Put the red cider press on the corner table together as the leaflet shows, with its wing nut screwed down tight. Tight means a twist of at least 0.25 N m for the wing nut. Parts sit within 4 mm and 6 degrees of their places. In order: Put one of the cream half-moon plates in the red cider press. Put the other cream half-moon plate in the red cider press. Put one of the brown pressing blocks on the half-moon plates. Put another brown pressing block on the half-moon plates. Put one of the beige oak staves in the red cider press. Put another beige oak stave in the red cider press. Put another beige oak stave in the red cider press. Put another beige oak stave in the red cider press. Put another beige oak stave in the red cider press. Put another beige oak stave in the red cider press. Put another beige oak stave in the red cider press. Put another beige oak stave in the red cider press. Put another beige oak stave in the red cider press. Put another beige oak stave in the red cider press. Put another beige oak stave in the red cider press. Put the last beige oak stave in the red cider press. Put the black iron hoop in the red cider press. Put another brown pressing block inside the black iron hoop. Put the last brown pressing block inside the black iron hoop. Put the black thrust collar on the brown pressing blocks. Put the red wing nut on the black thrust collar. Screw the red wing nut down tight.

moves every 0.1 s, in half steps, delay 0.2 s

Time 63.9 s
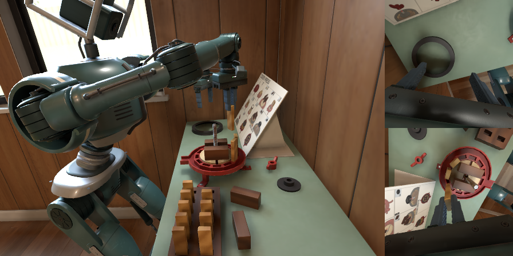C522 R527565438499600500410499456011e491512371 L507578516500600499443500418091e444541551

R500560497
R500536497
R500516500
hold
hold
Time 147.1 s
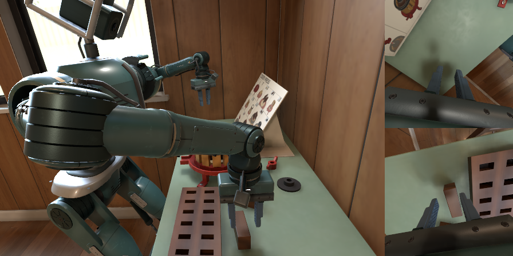C522 R519602347500600501400500502045e464517304 L507578514500600498410499457026e444542551

R494516505498496499500
R490532510498494499500
R493534507
R497526500500498500470
R498516499
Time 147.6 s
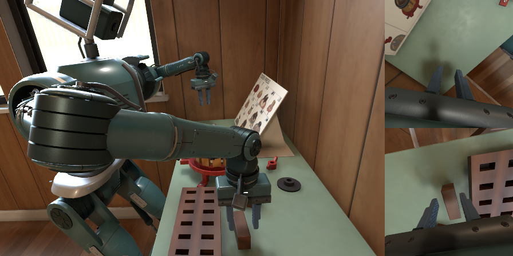C522 R518606348500600500400500500045e465518304 L507578515500600499410499457026e444541551

R500506500
hold
hold
hold
hold
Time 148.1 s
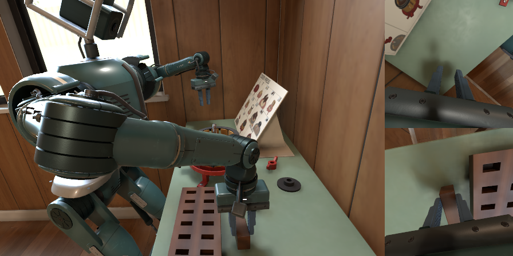C522 R518609348500600500400500499029e466520304 L507578515500600499410500457026e444541551

R500480500
R500458503
R502444521
R503440541
R504430564499502502500
R503422583500504500500e527456538
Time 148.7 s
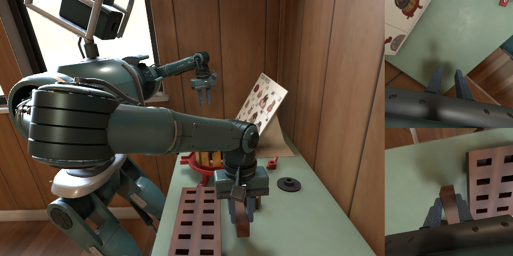C522 R518600351500600500400500499029e465517304 L507578515500600499410500457026e444541551

R503420593e531452549
R505422594502502501500e532456555
R504428598502504501500
R503440603
R506454609500502500500
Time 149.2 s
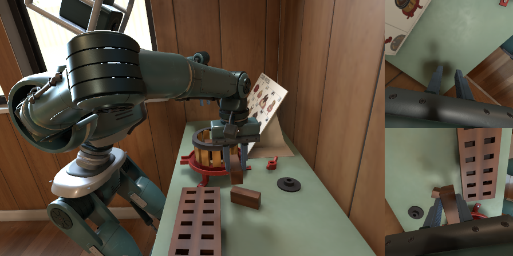C522 R519581372500600500400500502029e472505316 L507578515500600499410500457026e444541551

R507468615502504501500
R505484618
R505498618501502498500e534496597
R501506603501502498500e524498588
R496508585
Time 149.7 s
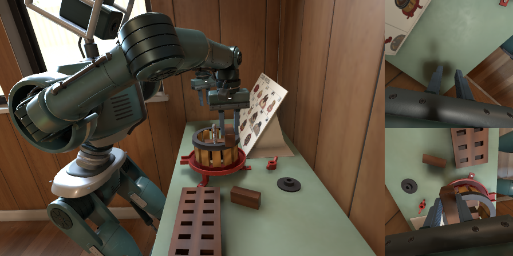C522 R520570406499600500400499505029e483500339 L507578515500600499410500457026e444541551

R491510555502502501500
R488510528
R492508511
R498502503501500498500
R500500500
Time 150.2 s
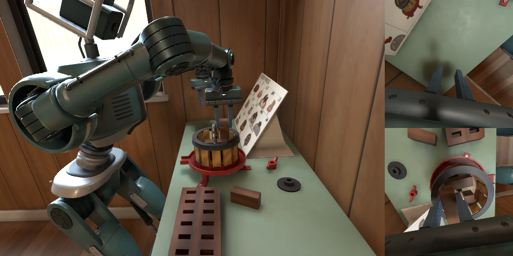C522 R518572423499600500400499507029e488501355 L507578515500600499410499457026e444541551

hold
R500502500
R498518503498500499500
R495536507497500500500
R497542505
R502540501
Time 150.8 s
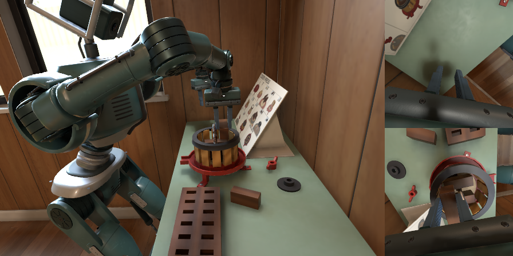C522 R518574424500600500400500507029e488502356 L507578515500600499410500457026e444541551

R500528500
R500512500
hold
R500504500500500500500
hold
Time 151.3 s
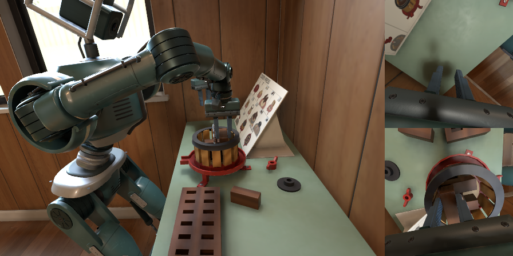C522 R517582424500600500400500507029e490505357 L507577515500600499410500457026e444541551

hold
R500500500
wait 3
R500500500500500500510
R500500500500500500508
hold
hold
R501494496
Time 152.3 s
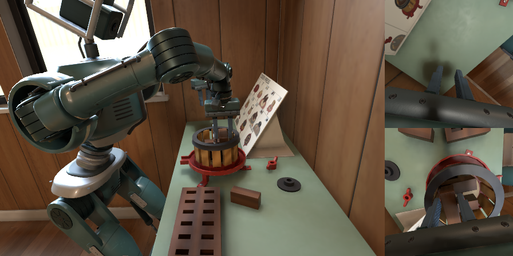C522 R517582424500600500400500507039e489505357 L507578515500600499410500457026e444541551

R500478486500496500500
R501470467500484500500
R508480440500462500500
R514500414500438500508
R518522395500418500500 L500500500
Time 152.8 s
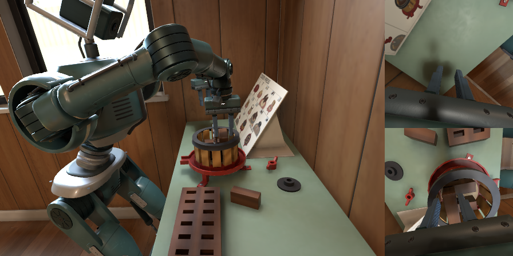C522 R517578421500600499400500501037e488504354 L507578515500600499410500457026e444541551

R517540389500410500500
R516560397500408500500e481542423
R513572412500418500500e484544442
R511572439499442502500e491542464
R505564465499466502500
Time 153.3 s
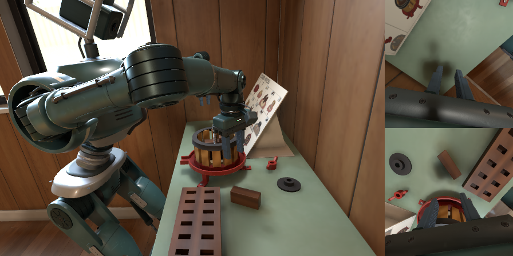C522 R522586394500600500426501432045e484512331 L507578515500600499410500457026e444541551

R502548487500486500500
R502530497
R500514500498500499500
hold
hold
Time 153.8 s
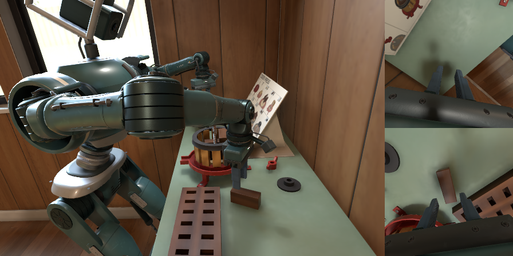C522 R523601385499600501450500414045e483520325 L507578515500600499410500457026e444542551

hold
R499518502
R496536502500498500500
R496538502
R499528502501498498470
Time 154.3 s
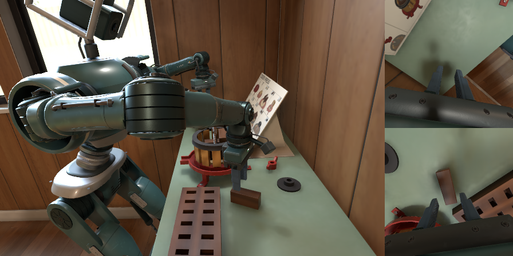C522 R523603385500600500450500414045e484521326 L507578515500600499410500457026e444542551

R500516500
R500506500
R500502500
hold
hold
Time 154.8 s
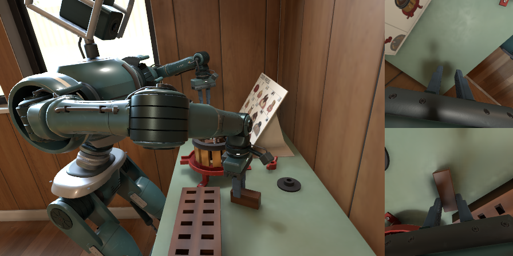C522 R523609385500600500451501413030e484525326 L507578515500600499410500457026e444542551

R500476500
R500448500
R500416500
R499394502500502500500e484440491
R494386508500504500500e486436500
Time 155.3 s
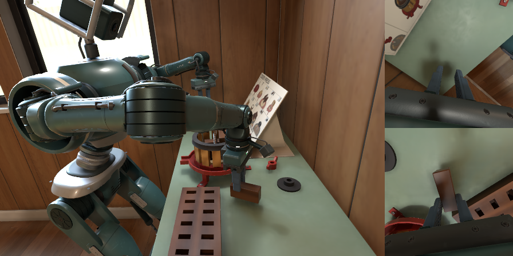C522 R523602385500600500451501413029e483522325 L507578515500600499410499457026e444542551

R487390518499510502500e487442505
R471412541499526502500e495450518
R457440565500540500500e503456534
R446468584500552500500e510460549
R436486597502560501500e515466562
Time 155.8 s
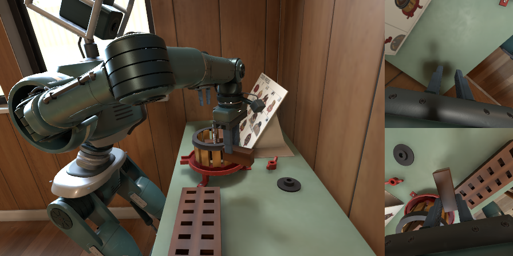C522 R518574391500600500438500421029e480506326 L507577515500600499410500457026e444541551

R437496603502562501500e516468575
R442498603502564501500
R452496603502564501500
R464496600502560501500
R489500585500552500500
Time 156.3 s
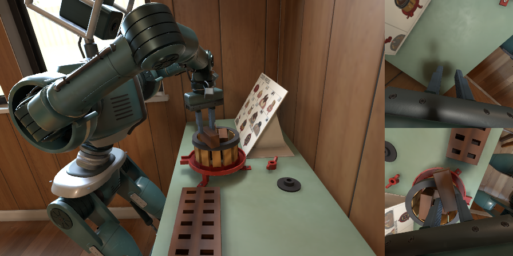C522 R503571415500600500408500462029e484497345 L507578515500600499410499457026e444541551

R512502567500542500500
R522506538502526501500
R522510513503512500500
R514508500501504498500
hold
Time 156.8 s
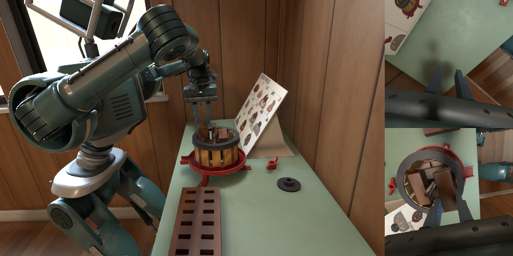C522 R502572436499600500400499505029e485495365 L507578515500600499410500457026e444541551

hold
R503516495498502499500
R507534493
R505542496497502500500
R503540500
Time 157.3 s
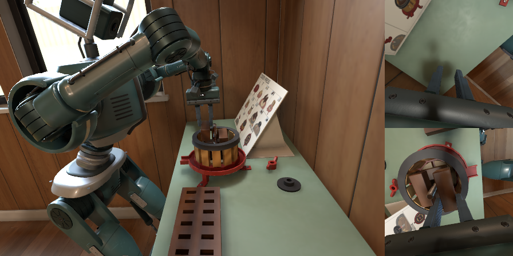C522 R503574436500600500400500507029e486496365 L507578515500600499410500457026e444541551

R500526500500500500500
R500512500
hold
hold
R500502500500500500510
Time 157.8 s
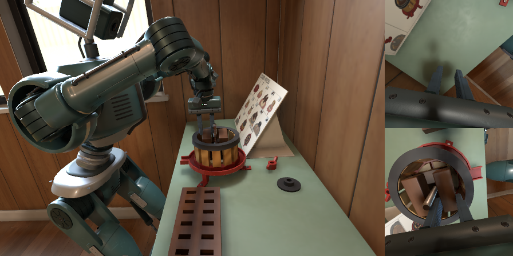C522 R504582435500600499400500508029e488500366 L507578515500600499410500457026e444541551

R500502500500500500508
hold
hold
R500496500 L502498497500500500521
R500476507 L512496476
R501452513 L524494448
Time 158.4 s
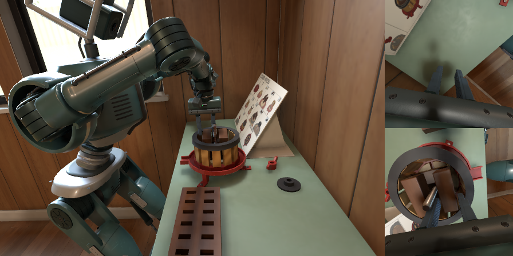C522 R504583435500600499400500508037e488501366 L507578515500600499410499457026e444541551

R501436506 L538490419
R499434492e483466486 L549488400
R496452458e484468457 L554486389
R493476424e484476425 L553486386
R491498398e482486404 L555488384
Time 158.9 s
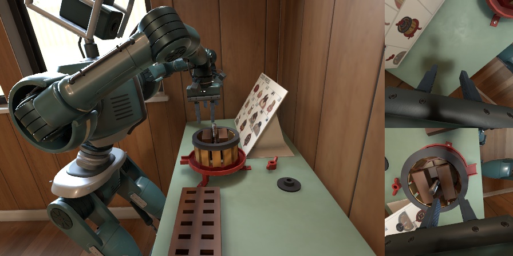C522 R504570436500600499400500508037e485495365 L515575499500600500410500457047e462533550

R489514384e477496393 L553490386
R486518380e469502390 L553496386
R486520380e461506392 L556504385
R488520379500500500500e454512395 L556514385
R489518380e445516398 L555522387
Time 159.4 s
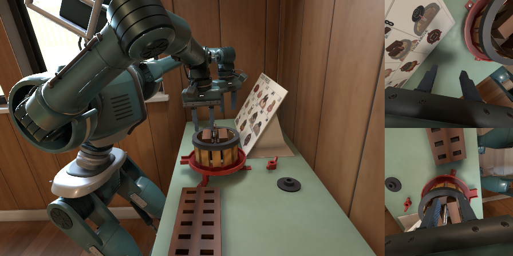C522 R501568412500600500400500508037e479492339 L529573471500600500410500457047e494518533

R489518380e438520405 L554528389
R488518382e431524410 L554534392
R486520380e425530415 L553542393
R487520383e421532425 L554546396498500499500
R489516397e428532439 L553548398
